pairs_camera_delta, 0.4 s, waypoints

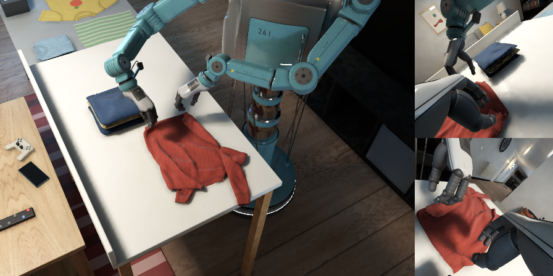R -212 -67 1482, 4 66 75, 67 54 -51, 27, tips 15 26 125, 21 68 126, 4 68 126. L -74 -126 1536, -8 53 84, 91 -30 28, 25, tips 15 -27 125, 21 -67 125, 4 -67 125. Base. Camera 1171, 3 -65 -76

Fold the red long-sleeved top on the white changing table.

R: position x=+11 y=-7 z=-31 rotation rx=-2.0 ry=+2.9 rz=+4.2 grip=+8 thumb thumb_x=+0 thumb_y=-4 thumb_z=+0 index index_x=+0 index_y=+4 index_z=+0 middle middle_x=+0 middle_y=+4 middle_z=+0 | L: position x=+17 y=-8 z=-30 grip=+9 thumb thumb_x=+0 thumb_y=+5 thumb_z=+0 index index_x=+0 index_y=-4 index_z=+0 middle middle_x=+0 middle_y=-4 middle_z=+0 | base forward=+0 left=+0 turn_left=+0.0
